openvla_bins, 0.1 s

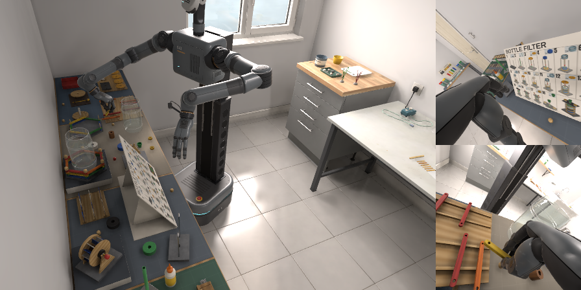R -687 -221 1956, -6 80 60, 100 8 -2, 4, tips 16 36 123, 24 57 125, 6 57 124, -13 42 57. L -170 11 1408, -5 80 60, 16 -59 79, 96, tips 17 13 122, 29 -106 123, 6 -107 125, -18 -107 121. Base. Camera 1143, 6 -79 -61

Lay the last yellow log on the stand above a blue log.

121 133 122 129 116 119 0 128 128 128 128 128 128 128 128 128 128 128 128 128 128 128 128 128 128 255 128 128 128 128 128 128 128 128 128 128 128 128 128 128 128
